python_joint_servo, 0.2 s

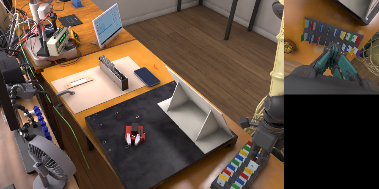R joints 141 -9 26 119 -25 -24 133, 577 38 122, 0 0 -100, -99 -11 0, 0. Torso joints 605. Base. Camera 1157 195 824, -46 -59 -67, -78 62 -1
arm.servo_j([2.462, -0.165, 0.461, 2.081, -0.436, -0.413, 2.322])
arm.gripper.move(0.000)
torso.move(0.605)
base.move(0.000, 0.000, 0.000)

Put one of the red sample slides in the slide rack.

arm.servo_j([2.507, -0.132, 0.487, 2.082, -0.424, -0.471, 2.312])
